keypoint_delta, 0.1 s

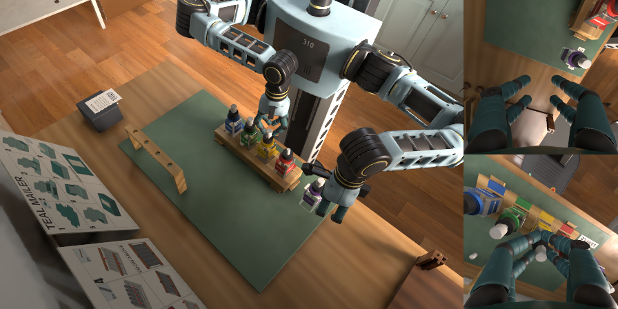R 122 679 567, 1 100 -1, 97 -1 -26, 0, tips 18 -5 129, 19 7 128, -19 15 131, -19 -15 131. L 236 633 288, 1 100 0, 42 0 91, 30, tips 19 24 131, 19 -23 131, -19 -23 131, -19 23 131. Base. Camera 1659, 0 83 56, 100 -1 0

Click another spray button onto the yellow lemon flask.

R500508501t500504498i500493497m500484494r500516493 L500500500502500504498500496t500500500i500500500m500500500r500499500 B500500500
